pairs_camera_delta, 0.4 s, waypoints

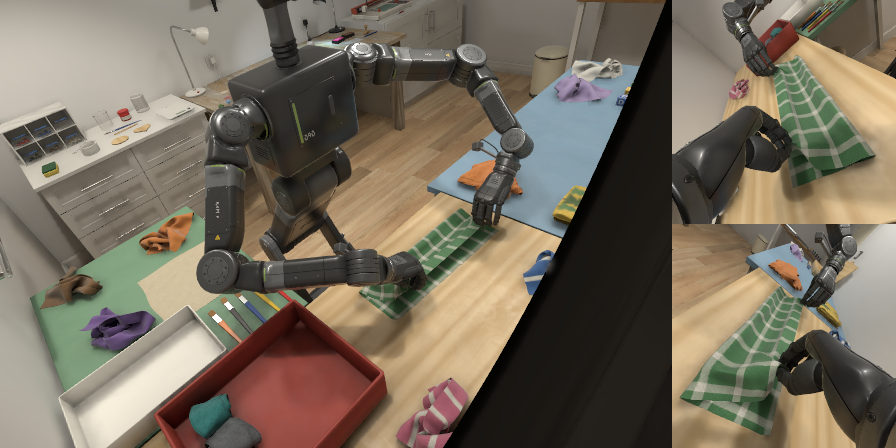R 172 149 975, 28 67 69, 71 -63 33, 0, tips 16 46 121, 21 60 125, 4 59 126, -13 54 122, -28 55 109. L 413 -14 1099, 7 82 57, 71 -44 55, 0, tips 16 -46 121, 21 -59 126, 4 -55 125, -12 -51 122, -28 -54 109. Base. Camera 1619, -17 -75 -64

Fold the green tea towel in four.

R: position x=+1 y=+2 z=+0 rotation rx=-0.1 ry=+0.1 rz=+0.0 thumb thumb_x=+1 thumb_y=+10 thumb_z=-4 index index_x=+0 index_y=-11 index_z=-4 middle middle_x=+0 middle_y=-5 middle_z=-2 ring ring_x=+0 ring_y=+0 ring_z=+0 little little_x=+0 little_y=+0 little_z=+0 | L: position x=+2 y=+2 z=+1 rotation rx=+0.0 ry=+0.1 rz=-0.2 grip=+1 thumb thumb_x=+2 thumb_y=-12 thumb_z=-5 index index_x=-1 index_y=+14 index_z=-5 middle middle_x=+0 middle_y=+5 middle_z=-2 ring ring_x=+0 ring_y=+0 ring_z=+0 little little_x=+0 little_y=-1 little_z=+0 | base forward=+0 left=+0 turn_left=+0.0
